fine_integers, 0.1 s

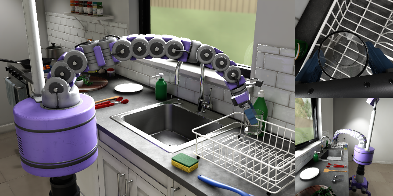R 721 -454 1072, 35 -34 -87, -70 -72 0, 82. Base. Camera -285 -1357 1613, 46 83 -33, 87 -49 -2
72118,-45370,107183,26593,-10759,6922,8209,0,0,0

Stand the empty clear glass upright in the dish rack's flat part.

72177,-45345,103771,26594,-10748,6960,7269,10,15,-1
